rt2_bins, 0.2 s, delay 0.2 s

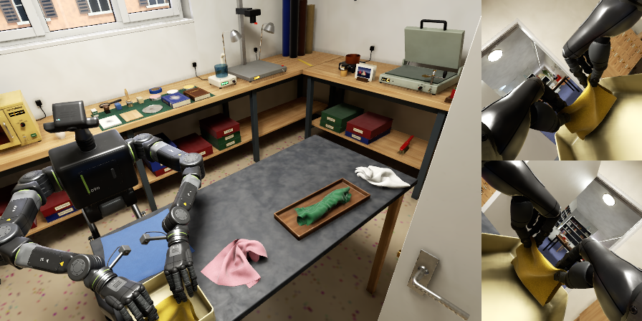R 802 -59 103, 61 18 -77, 67 40 62, 0, tips 15 40 125, 22 54 127, 6 54 127, -12 47 122, -27 49 109. L 801 27 104, 61 -18 -77, -67 40 -62, 0, tips 16 -36 125, 22 -51 126, 6 -51 127, -13 -47 122, -27 -49 110. Base. Camera 1296 -66 823, -70 47 -54, 59 80 -8

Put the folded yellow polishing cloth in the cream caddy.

0 117 128 123 127 126 128 255 128 128 128 128 128 128 128 128 128 128 128 128 128 128 128 118 128 122 128 125 127 255 128 128 128 128 128 128 128 128 128 128 128 128 128 128 128 128 128 128
